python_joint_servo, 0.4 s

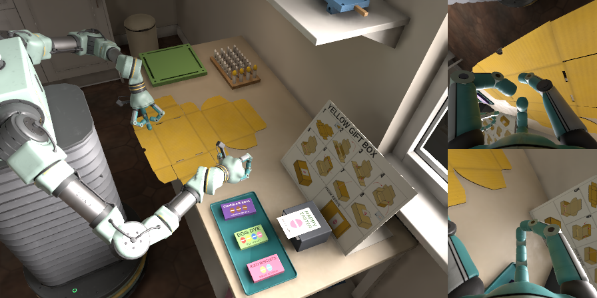R joints 33 48 -40 90 58 -32 89, 662 -295 89, 83 35 -44, 48 -84 25, 67, tips 0 -112 126, 6 0 143, -6 0 143. L joints 60 38 -77 118 95 -85 10, 411 57 56, 2 -41 -91, 0 91 -41, 9, tips 0 0 146, 16 -9 108, -16 -10 108. Torso joints 323. Base. Camera 223 -961 1036, 31 60 -74, 90 -44 2
right.servo_j([0.582, 0.837, -0.696, 1.578, 1.015, -0.559, 1.546])
right.gripper.move(0.067)
right.move_thumb(0.000, -0.112, 0.126)
right.move_index(0.006, 0.000, 0.143)
right.move_middle(-0.006, 0.000, 0.143)
left.servo_j([1.041, 0.660, -1.337, 2.055, 1.667, -1.481, 0.182])
left.gripper.move(0.009)
left.move_thumb(0.000, 0.000, 0.146)
left.move_index(0.016, -0.009, 0.108)
left.move_middle(-0.016, -0.010, 0.108)
torso.move(0.323)
base.move(0.000, 0.000, 0.000)

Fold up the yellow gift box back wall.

right.servo_j([0.714, 0.807, -0.877, 1.295, 1.726, -0.338, 0.819])
right.gripper.move(0.052)
right.move_thumb(0.000, -0.111, 0.127)
right.move_index(0.000, 0.000, 0.140)
right.move_middle(0.000, 0.000, 0.140)
left.servo_j([0.967, 0.592, -1.363, 2.007, 1.569, -1.445, 0.187])
left.move_thumb(0.000, 0.000, 0.147)
left.move_index(0.016, -0.009, 0.109)
